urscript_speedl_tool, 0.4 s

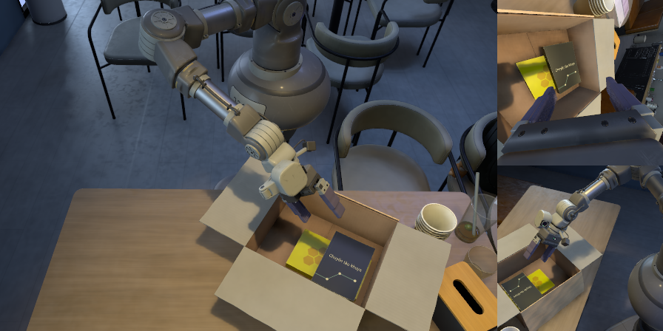R 188 769 529, 63 69 -36, 60 -73 -34, 94. Camera 1723, 2 75 66, 100 -3 0

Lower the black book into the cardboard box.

speedl(in_tool([0.000, 0.011, -0.012, 0.00, 0.00, 0.00]), a=5)
rq_move(0)
